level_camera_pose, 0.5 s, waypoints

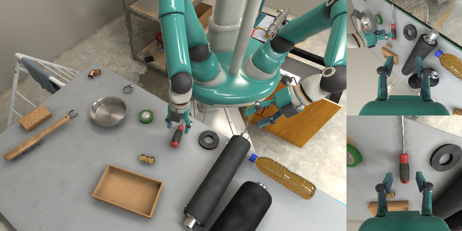R 20 745 469, -2 100 -5, 95 0 -33, 58. L 265 609 419, -65 76 1, 73 63 -25, 54. Camera 814, 0 82 57, 100 0 0
R505686367498600495595500467058 L566652355435576501573563475054

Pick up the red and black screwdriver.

R505686367498600494594500467058 L560656352408534519522585453054
